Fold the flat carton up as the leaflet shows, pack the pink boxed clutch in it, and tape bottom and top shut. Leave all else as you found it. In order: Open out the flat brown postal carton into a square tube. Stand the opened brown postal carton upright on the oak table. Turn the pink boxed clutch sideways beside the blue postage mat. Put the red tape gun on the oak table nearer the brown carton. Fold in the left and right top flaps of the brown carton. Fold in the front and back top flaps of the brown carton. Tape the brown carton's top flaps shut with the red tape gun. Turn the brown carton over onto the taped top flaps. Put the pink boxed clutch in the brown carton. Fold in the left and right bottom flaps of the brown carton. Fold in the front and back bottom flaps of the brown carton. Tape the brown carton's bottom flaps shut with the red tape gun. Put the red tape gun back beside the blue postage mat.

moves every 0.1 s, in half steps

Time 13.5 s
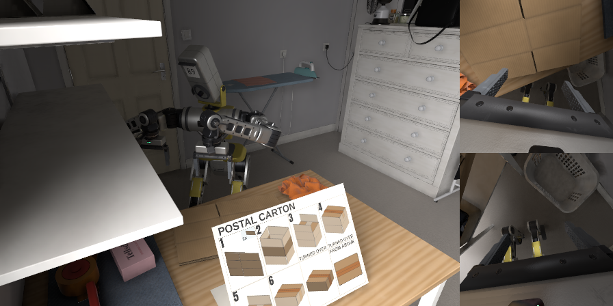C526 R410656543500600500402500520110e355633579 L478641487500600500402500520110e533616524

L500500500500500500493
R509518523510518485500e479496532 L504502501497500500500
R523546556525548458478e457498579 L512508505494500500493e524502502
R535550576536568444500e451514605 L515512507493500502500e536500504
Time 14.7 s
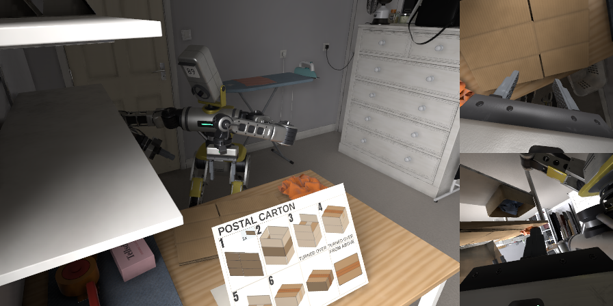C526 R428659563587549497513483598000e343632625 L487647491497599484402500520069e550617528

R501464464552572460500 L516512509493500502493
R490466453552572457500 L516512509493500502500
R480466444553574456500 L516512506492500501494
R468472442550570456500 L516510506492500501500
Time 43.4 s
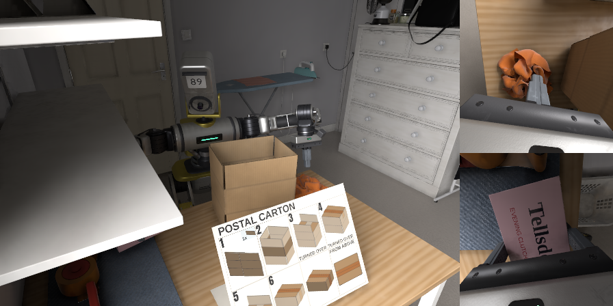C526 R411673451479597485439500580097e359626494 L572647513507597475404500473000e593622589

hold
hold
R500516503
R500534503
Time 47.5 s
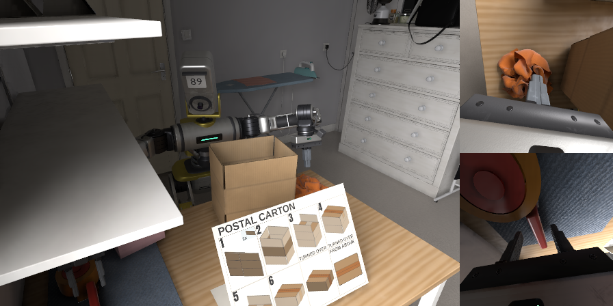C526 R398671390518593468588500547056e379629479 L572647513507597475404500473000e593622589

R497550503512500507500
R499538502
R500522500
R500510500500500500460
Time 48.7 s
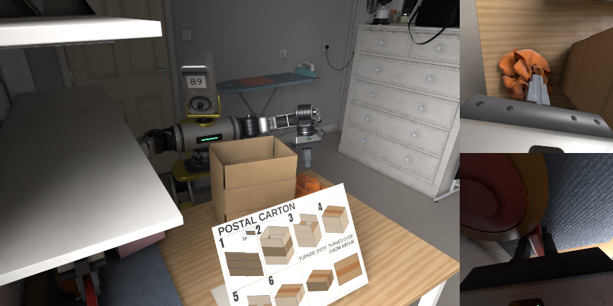C526 R398675390515595472588500547022e382630477 L572647513507597475404500473000e593622589

R521472518502474507500
R537490534501450511500e484494510
R546500541501436514500e483496511
R548500543501434514500e488498508
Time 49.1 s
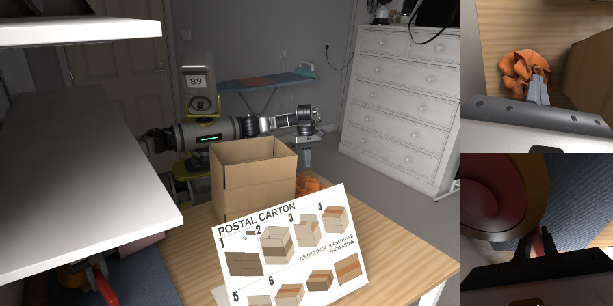C526 R405672396517596477569506572022e379628479 L572647513507597475404500473000e593621589

R548498543501436511500e491502505
R546498544499436510500e491498508
R546498544499434510500
R546498544499434510500
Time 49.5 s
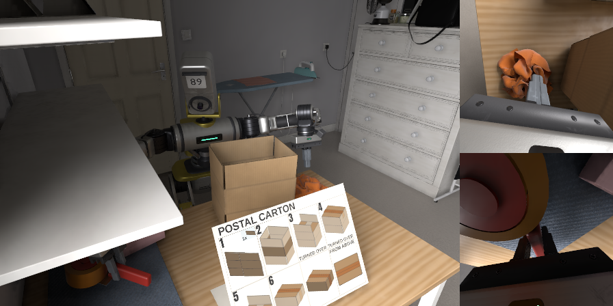C526 R415673405519597485526510596022e377628480 L572647513507597475404500473000e593622589

R548498546499436510500
R547498547499436507500
R547496547499434507500
R547496547499434507500
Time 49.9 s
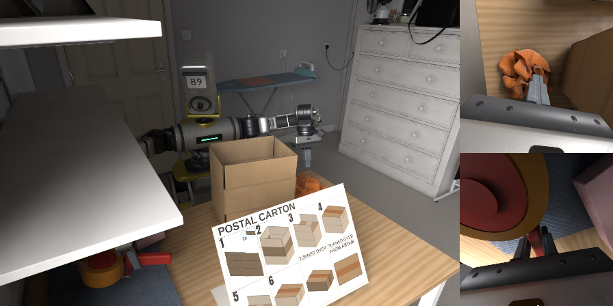C526 R425673416519598493476511597022e377629480 L572647513507597475404500473000e593622589

R547496547499436507500
R545496549500436506500e507496495
R544496550500434506500e509496495
R543496552500434506500e512498492
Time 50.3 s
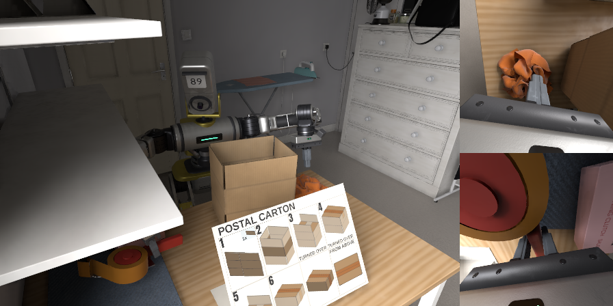C526 R435672426517599503433509574022e379629479 L572647513507597475404500473000e593621589

R540498555503436505500e516500490
R539498556506436505500e516498490
R536500559506436505500e516498490
R533500567509436505500e516500490
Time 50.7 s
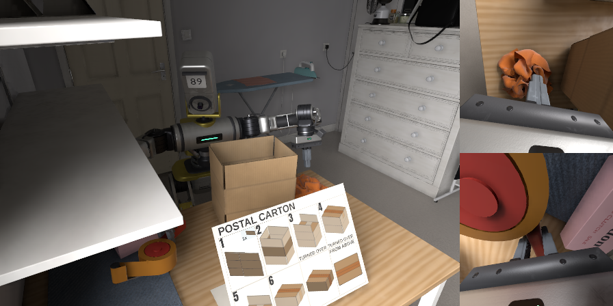C526 R443673439509599514406504533022e383629477 L572647513507597475404500473000e593621589

R529502574512436505500e516502493
R525504579515438504500e516502493
R520506579515442504500
R515508573513450503500e509498495
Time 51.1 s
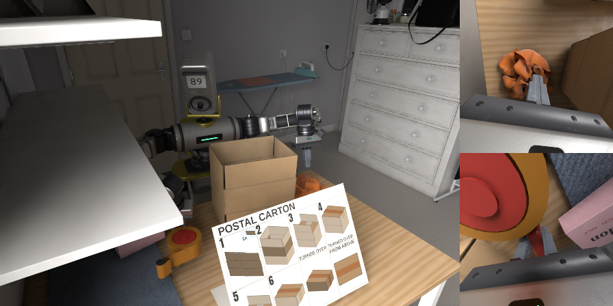C526 R449674456496597526401499487022e387630475 L572647513507597475404500473000e593621589

R510504550510466501500e505492497
R505500528506482500500e501490498
Re500494500
R502498501
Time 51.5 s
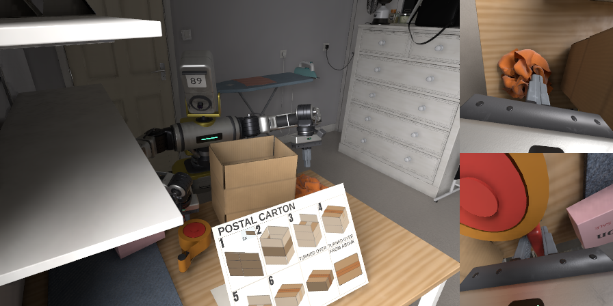C526 R450675463490595530405500470022e389629474 L572647513507597475404500473000e593621589

hold
hold
R500516500497500497500
R500532500
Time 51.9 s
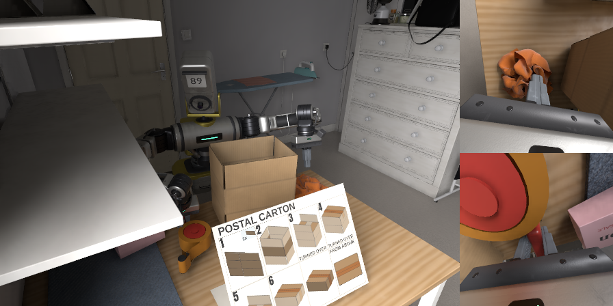C526 R450678463491595530405500470022e389629474 L572647513507597475404500473000e593621589

R500534500
R501526498498500499532
R501514498
R499506502500500500500
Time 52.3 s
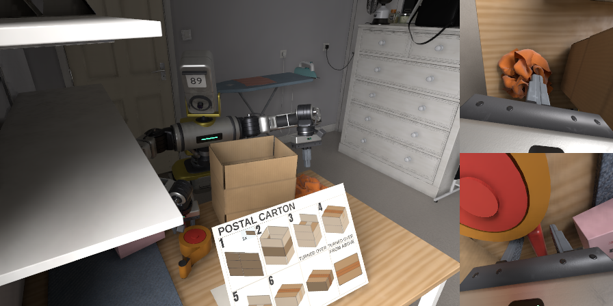C526 R450682463491595529405500470054e388632475 L572647513507597475404500473000e593621589

hold
R500496500
R500478500
R500456500
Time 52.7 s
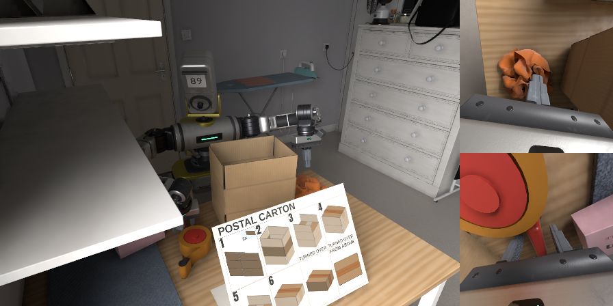C526 R450679463491595530405500470054e388631475 L572647513507597475404500473000e593621589

R501440498e504464498 Le500502500
R506436490500500500506e510450498
R531446466498502496500e535460490
R556458440496502492511e561472483
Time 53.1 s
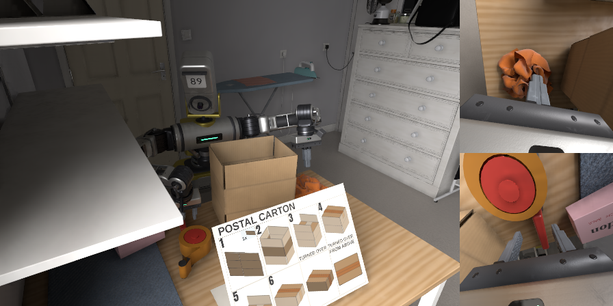C526 R455667458493596529404502471065e392623474 L572647514507597475404500473000e593621589

R568468429496504489500
R573472428496504489506
R575476430493504489500
R579478431493504489508
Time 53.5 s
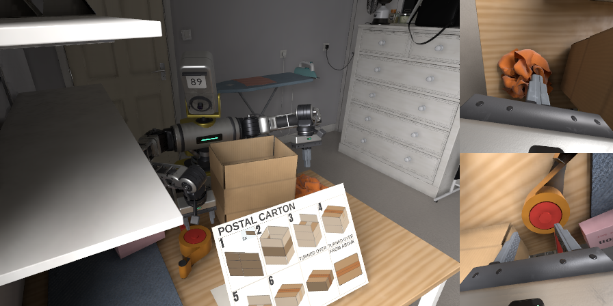C526 R470661443502597526404509474079e409620471 L572647513507597475404500473000e593622589

R582478436492504488500
R587476443489504488508
R586462457485504490500
R581446472484504491507
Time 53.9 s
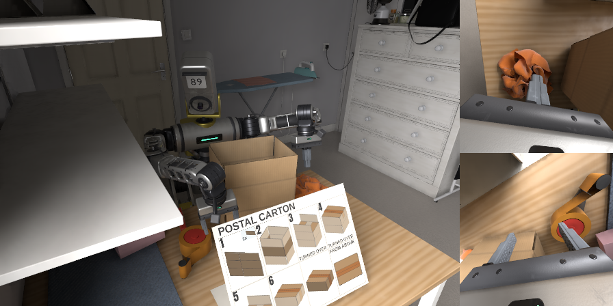C526 R489654433510598519404515475094e432616473 L572647513507597475404500473000e593622589

R569430490482502493500
R554418504481502495506
R541408514481502497500
R533406523481502497505
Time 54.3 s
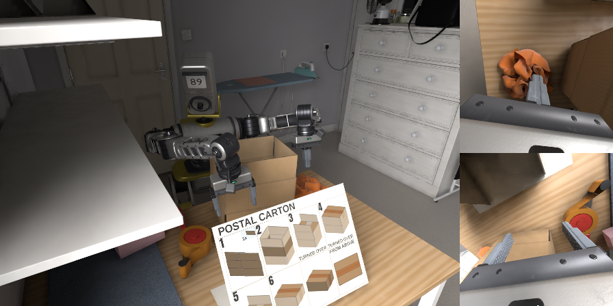C526 R499636434514599506404515475105e446606481 L572647513507597475404500473000e593622589

R530408530481500497500
R527410533480500499505e504446527
R531414541479498500500e501446530
R533420548476498501500e497450526
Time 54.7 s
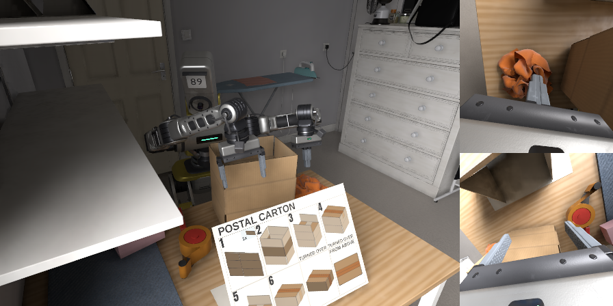C526 R506616443514599490405511472110e446595486 L572647514507597475404500473000e593621589

R537434555472498500500e489456522
R542448562467496501500e490462521
R547470563466496503500e495470519
R546488557470496501500e499478517
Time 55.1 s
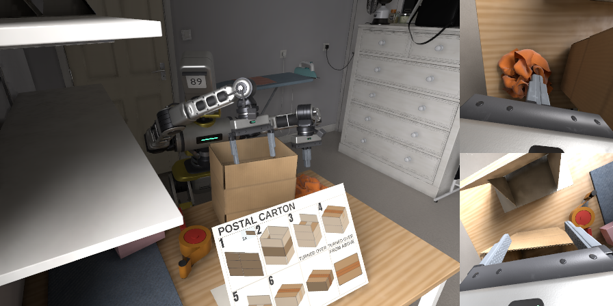C526 R515607456514593467405503468110e444587491 L572647514507597475404500473000e593621589

R532498540479496500500
R518500523489498501500
R508500509
R503500503498500499500
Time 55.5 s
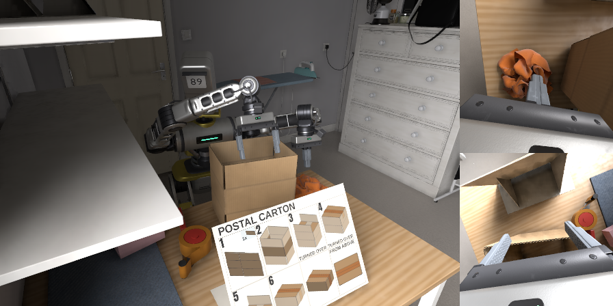C526 R518607460514591460406500467110e445585493 L572647513507597475404500473000e593622589

hold
R498500499500500500500
hold
hold
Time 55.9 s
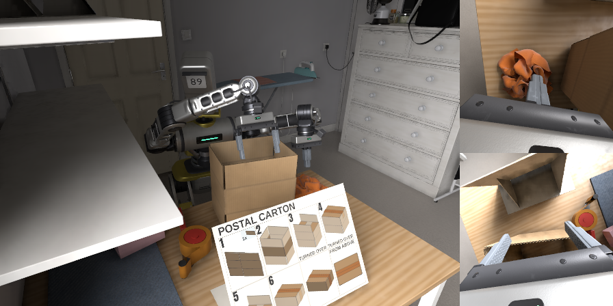C526 R518607460514591460406500467110e445585493 L572647513507597475404500473000e593622589

R500492500e502492501 L500492500e500490500
R500480500e502480501 L500480500e500476500
R500466500e502466501 L500466500e500466500
R500454500e503458503 L500454500e500460497
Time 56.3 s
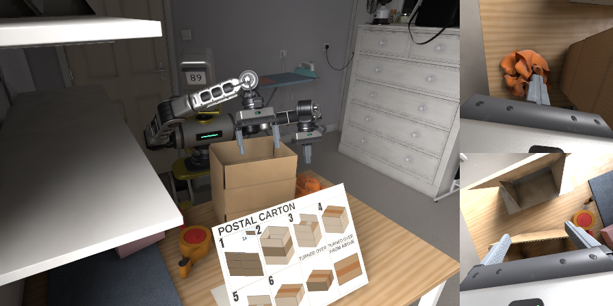C526 R518601460514591460406500467110e445581493 L572642513507597475404500473000e593617589

R500448500e505456504 L500448500e501456496
R500452500e503458503 L500454500e500456497
R500458500e500460500 L500460500e500458500
R500462500e500460500 L500460500e500460500
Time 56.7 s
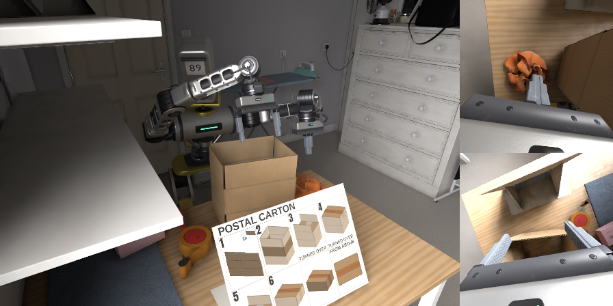C526 R518591460514591460406500467110e446572494 L572632513507597475404500473000e593608589

R500462500e500460500 L500460500e500462500
R500462500e500460500 L500462500e500460500
R500462500e498460499 L500464500e500460500
R500460500e498460499 L500460500e500460500
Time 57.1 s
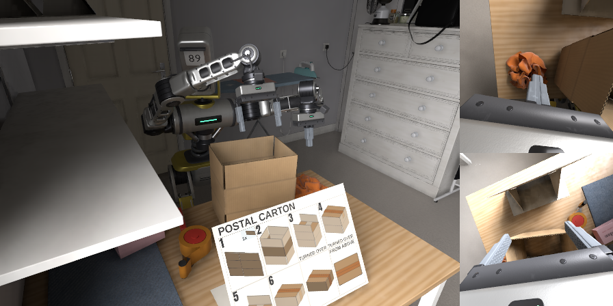C526 R518583460514591460406500467110e446563494 L572623513507597475404500473000e593599589

R500460500e500460500 L500460500e500460500
R500462500e500462500 L500462500e500460500
R500472500e497464495 L500472500e500464503
R500486500e495476493 L500484500e500476503
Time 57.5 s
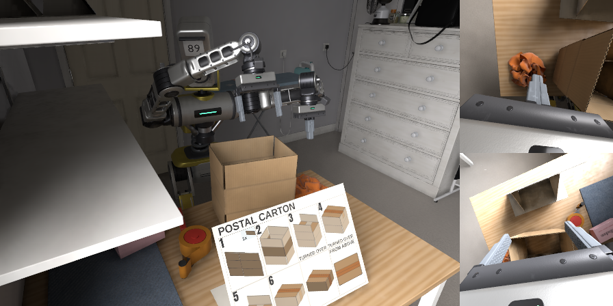C526 R518576460514591460406500467110e445555493 L572616513507597475404500473000e593591589

hold
hold
hold
hold
hold
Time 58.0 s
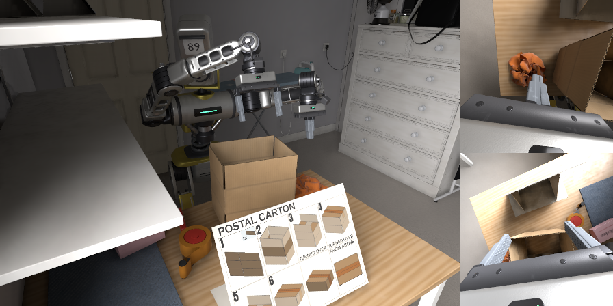C526 R518576460514591460406500467110e445554493 L572616513507597475404500473000e593590589

B496500500
B488500502
B477500503
B466500505
